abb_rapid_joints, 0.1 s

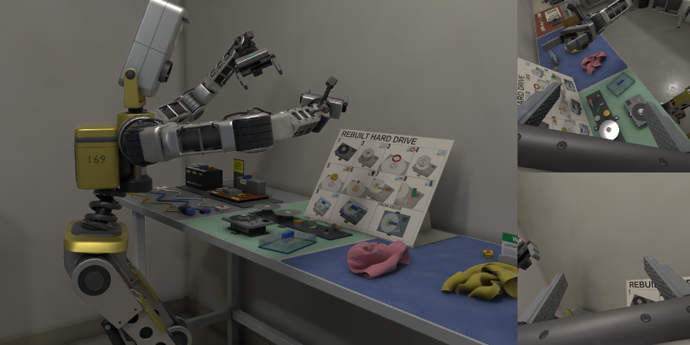R joints 101 44 -95 90 47 19 -117, 588 -47 1207, 47 85 25, 88 -44 -17, 102. L joints 102 47 -52 77 -50 93 -60, 450 171 1258, 9 -84 -53, -91 15 -39, 110. Torso joints 345. Base. Camera -43 -1687 1259, 25 96 -16, 97 -25 0
T_ROB_R: MoveAbsJ [100.7,43.9,-94.8,89.6,46.6,19.2,-116.6], vmax, fine, tool0;
T_ROB_R: g_MoveTo 102.0;
T_ROB_L: MoveAbsJ [102.3,47.3,-51.8,76.8,-49.8,92.5,-59.7], vmax, fine, tool0;
T_ROB_L: g_MoveTo 110.0;
Set_torso [345.0];
Set_base [0.0,0.0,0.0];

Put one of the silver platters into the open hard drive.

T_ROB_R: MoveAbsJ [104.4,38.5,-103.3,86.8,41.0,23.5,-112.2], vmax, fine, tool0;
T_ROB_L: MoveAbsJ [102.4,47.3,-51.8,76.7,-49.8,92.6,-59.7], vmax, fine, tool0;
Set_base [-0.1,0.0,0.0];
